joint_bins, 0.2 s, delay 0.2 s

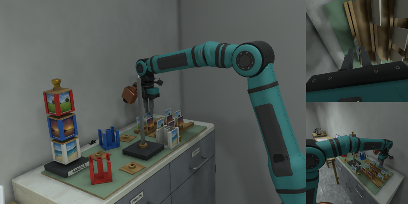R joints 30 14 87 0 79 -98, 703 -368 93, 0 0 -100, -92 38 0, 20. Camera 311 1012 520, 25 -93 -26, -97 -24 -6

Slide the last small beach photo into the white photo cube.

128 128 128 127 127 128 47
